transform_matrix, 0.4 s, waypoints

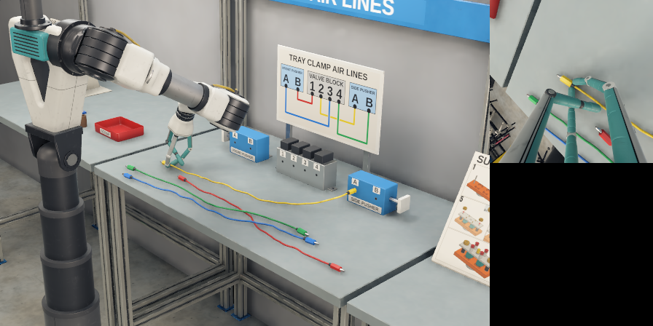R 518 114 14, 3 42 -91, -5 -91 -42, 37, tips 0 53 154, 9 4 200, -10 6 199. Base. Camera -1097 -1633 980, 70 61 -38, 66 -75 0
matrix: 0.998 -0.050 0.026 0.518 -0.056 -0.906 0.419 0.114 0.002 -0.420 -0.908 0.014; gripper: 0.037; thumb: 0.000 0.053 0.154; index: 0.009 0.004 0.200; middle: -0.010 0.006 0.199
base: 0.000 0.000 0.000

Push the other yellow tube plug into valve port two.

matrix: 0.998 -0.050 0.024 0.518 -0.055 -0.906 0.419 0.114 0.001 -0.420 -0.908 0.012; gripper: 0.019; index: -0.004 0.001 0.194; middle: 0.000 0.004 0.195
